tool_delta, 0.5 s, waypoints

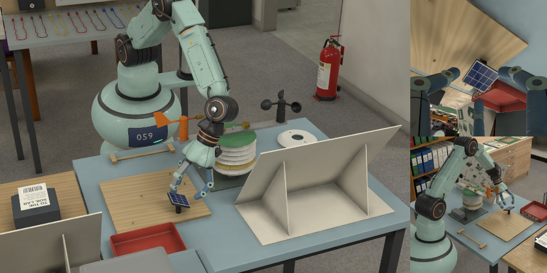R -62 896 1292, -42 88 -20, 37 -3 -93, 69, tips 0 -42 147, 38 21 146, -37 22 147. Base. Camera 979, 0 49 87, 100 0 0

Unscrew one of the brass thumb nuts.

R521496429500509477456t500524500i480489500m521487500 B500500500
